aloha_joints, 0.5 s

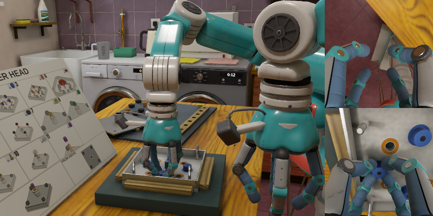R joints 115 24 -101 80 -63 69 52, 468 7 50, 1 0 -100, -94 -33 -1, 13, tips 0 -13 122, 13 0 121, 0 14 121, -14 0 121. L joints 137 83 -123 122 -62 73 23, 378 302 145, 1 0 -100, 88 -47 1, 38, tips 0 25 123, 25 0 123, 0 -26 123, -25 0 123. Torso joints 331. Base. Camera 606 666 383, -20 -94 -27, -98 21 -1
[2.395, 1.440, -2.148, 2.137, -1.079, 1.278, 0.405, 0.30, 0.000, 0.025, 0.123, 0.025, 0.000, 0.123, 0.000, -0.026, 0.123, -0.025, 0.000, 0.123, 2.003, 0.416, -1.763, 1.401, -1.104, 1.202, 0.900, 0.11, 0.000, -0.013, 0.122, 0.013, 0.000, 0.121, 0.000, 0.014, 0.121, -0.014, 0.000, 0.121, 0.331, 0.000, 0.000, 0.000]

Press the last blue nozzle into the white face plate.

[2.396, 1.441, -2.148, 2.138, -1.079, 1.279, 0.406, 0.30, 0.000, 0.025, 0.123, 0.026, 0.000, 0.123, 0.000, -0.026, 0.123, -0.026, 0.000, 0.123, 2.018, 0.422, -1.752, 1.396, -1.091, 1.224, 0.895, 0.16, 0.000, -0.016, 0.122, 0.017, 0.000, 0.122, 0.000, 0.017, 0.122, -0.016, 0.000, 0.121, 0.331, 0.000, 0.000, 0.000]
